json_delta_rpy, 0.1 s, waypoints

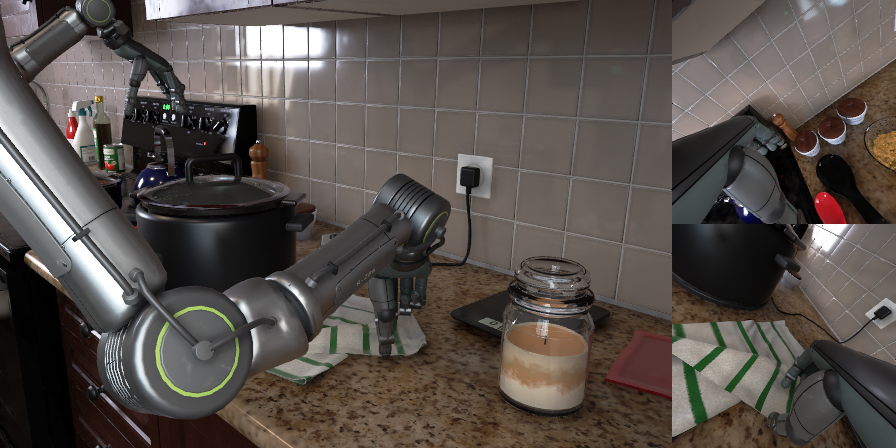R 628 -309 18, 1 0 -100, 67 74 1, 24, tips 18 27 148, 18 85 149, 8 52 88, -12 48 79, -25 46 71. L 688 496 307, 0 0 -100, -100 0 0, 114, tips 18 13 147, 25 -124 148, 5 -124 149, -15 -125 145, -33 -123 122. Camera 37 -846 403, 66 71 -26, 73 -68 0

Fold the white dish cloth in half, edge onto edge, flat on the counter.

{"right": {"position": {"x": -0.4, "y": -0.4, "z": -2.2}, "rotation": {"roll": -0.2, "pitch": 0.2, "yaw": 0.6}, "thumb": {"thumb_x": 0.0, "thumb_y": -0.2, "thumb_z": 0.1}, "index": {"index_x": -0.5, "index_y": -0.2, "index_z": -0.4}, "middle": {"middle_x": -0.2, "middle_y": 0.3, "middle_z": -0.4}, "ring": {"ring_x": -0.1, "ring_y": 0.3, "ring_z": -1.0}, "little": {"little_x": 0.5, "little_y": 0.7, "little_z": -0.4}}, "left": {"position": {"x": 0.7, "y": 0.4, "z": -0.7}}}
